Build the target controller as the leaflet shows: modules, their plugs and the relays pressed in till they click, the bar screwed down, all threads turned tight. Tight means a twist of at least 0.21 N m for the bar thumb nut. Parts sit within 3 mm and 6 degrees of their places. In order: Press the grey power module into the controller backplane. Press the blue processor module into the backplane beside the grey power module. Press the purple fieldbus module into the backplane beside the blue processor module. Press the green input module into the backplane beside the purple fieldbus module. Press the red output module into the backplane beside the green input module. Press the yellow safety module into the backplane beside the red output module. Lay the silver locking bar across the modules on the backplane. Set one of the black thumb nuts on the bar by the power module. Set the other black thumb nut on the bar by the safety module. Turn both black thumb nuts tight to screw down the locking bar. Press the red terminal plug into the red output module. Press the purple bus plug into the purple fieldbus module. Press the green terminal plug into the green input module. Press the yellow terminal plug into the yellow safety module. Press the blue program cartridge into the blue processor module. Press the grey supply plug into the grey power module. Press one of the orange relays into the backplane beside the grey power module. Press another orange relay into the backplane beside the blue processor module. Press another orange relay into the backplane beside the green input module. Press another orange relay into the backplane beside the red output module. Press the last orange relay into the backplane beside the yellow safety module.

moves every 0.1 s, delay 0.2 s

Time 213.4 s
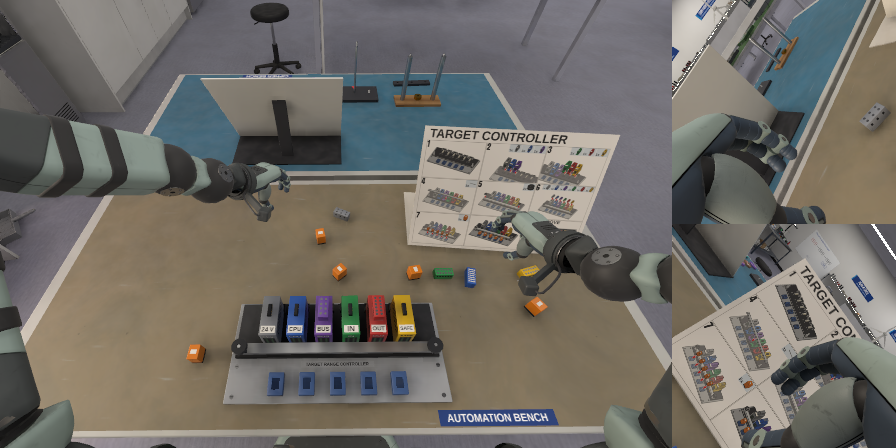C553 R576631332497597522488478597041t513512605i520566605m505567605r492534555e571526287 L460621357510598519458522412041t512488604i520434605m505434605r492466555e413531285 E500553

R477544508487507499500 L455473474512497495500
R481538507489506500500 L457473475511497495500
R488529504493504500500 L461475477510498496500
R494522502496503500500 L466478478509498497500e473512452
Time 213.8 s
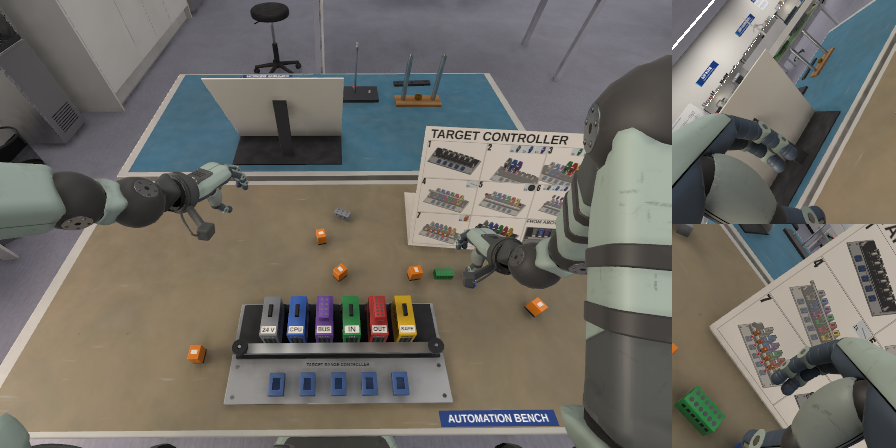C553 R568648335500600506496494600041t513512605i520566605m505567605r492534555e554537299 L445611349516593534463537415041t512488604i520434605m505434605r492466555e392532263 E500553

R498514501 L471481480508499497500e503483472
R500507500 L472481482507499498500e531458493
L471481484506499499500e538457503
L469480482506498498500e530471503
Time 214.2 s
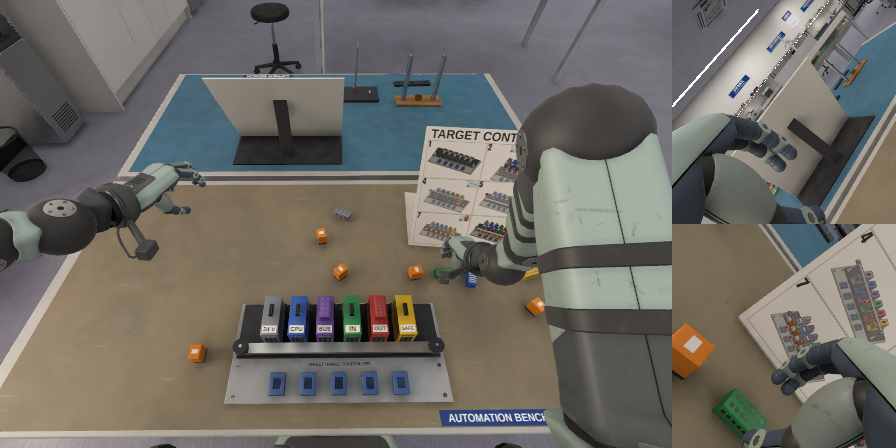C553 R565657337500600500500500600041t513512605i520566605m505567605r492534555e552543302 L429601341520586546468550420041t512488604i520434605m505434605r492466555e392527251 E500553

L463476479507498497500e523480501
R499498499500500500500 L458473476507499498500e518485499
L457473475506499498500e513490499
R501499499 L460475476505499498500e507495499
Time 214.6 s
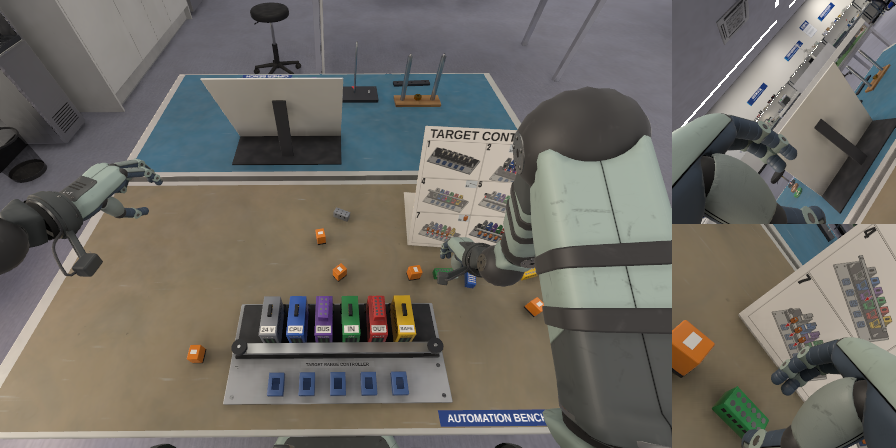C553 R565657337500600500500500600041t513512605i520566605m505567605r492534555e551542302 L416593334521582554471558423041t512488604i520434605m505434605r492466555e402517250 E500553

L465478479504499499500e502498499
L471481483503500499500e499500499
L478485487502500499500e498501499
L486491491e499501500
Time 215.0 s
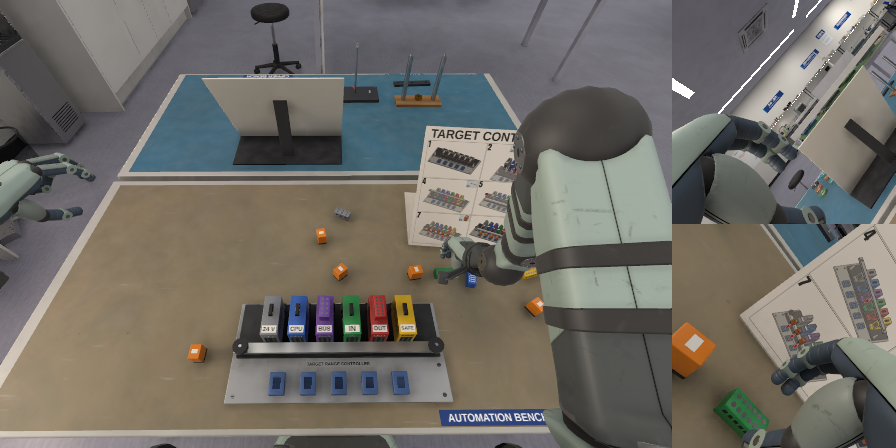C553 R565657337500600500500500600041t513512605i520566605m505567605r492534555e551542302 L400583326522578559473563427041t512488604i520434605m505434605r492466555e404515249 E500553

L494495495
hold
R501500499
hold
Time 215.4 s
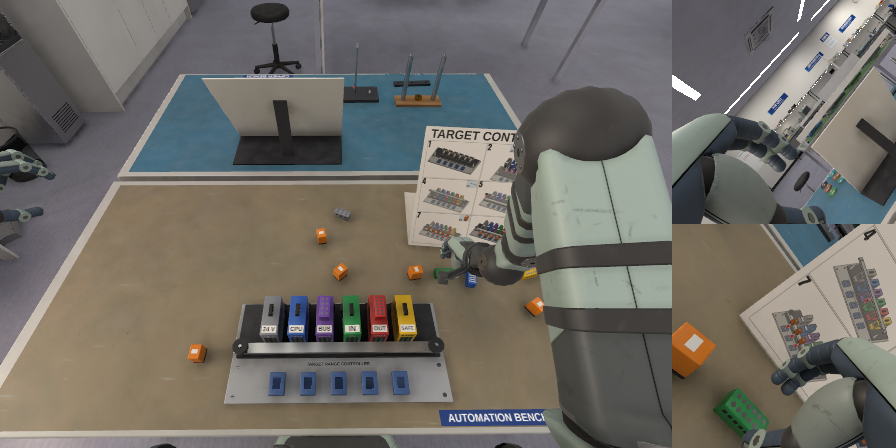C553 R565657337500600500500500600041t513512605i520566605m505567605r492534555e552542302 L394580323523577560474564428041t512488604i520434605m505434605r492466555e404515249 E500553

hold
hold
R502500499 L502499499
R503500499 L503499499
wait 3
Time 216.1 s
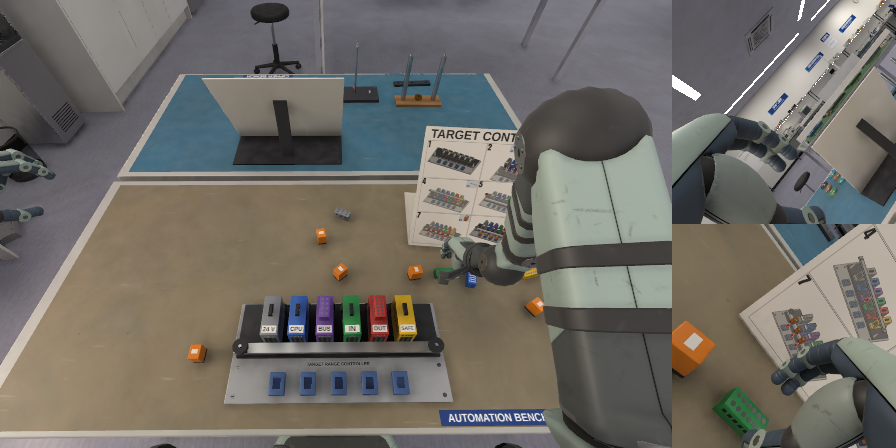C553 R566657337500600500500500600041t513512605i520566605m505567605r492534555e552542302 L395580323523577560474564428041t512488604i520434605m505434605r492466555e404515249 E500553

R499509499t500502500i500499500m500498500
R498519500500501500500t500506500i500495500m500495500
R499521500m500495500
R500517500t500505500i500495500m500495500
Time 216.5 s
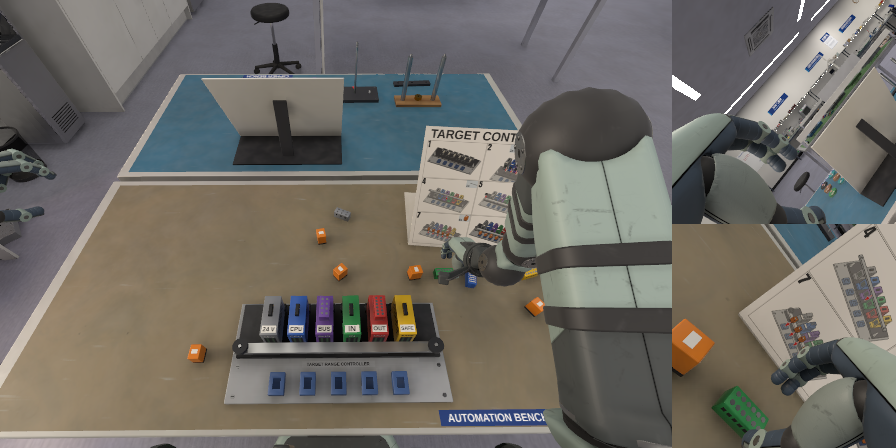C553 R565659337500600500500500600040t513513605i520566606m505566605r492534555e552546304 L395580323523577560474564428041t512488604i520434605m505434605r492466555e404515249 E500553

R501510499t500505500i500495500m500495500
Rt500505500i500494500m500495500
Rt500505500i500494500m500495500
Rt500505500i500494500m500494500
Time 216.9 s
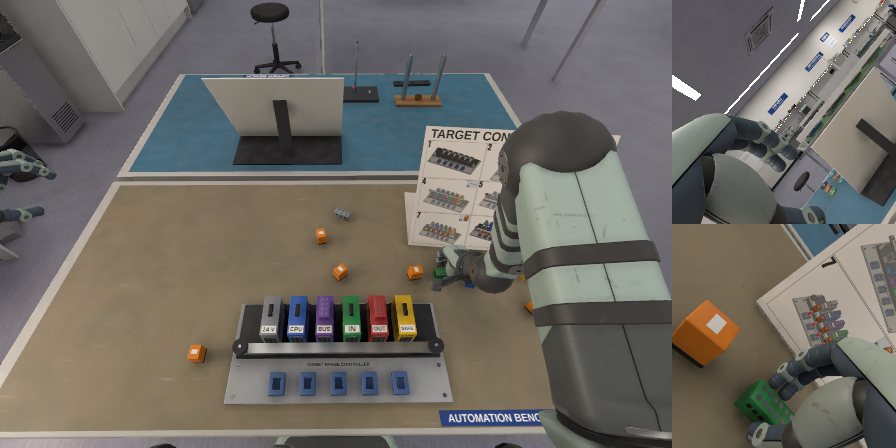C553 R565665337500600500501500600027t513520605i520559606m505559605r492534555e552550305 L395580323523577560474564428041t512488604i520434605m505434605r492466555e404515248 E500553

Rt500505500i500494500m500494500
R501500500t500506500i500494500m500494500
Rt500504499i500498499m500498499
Rt501512496i499496498m500497498r500500499
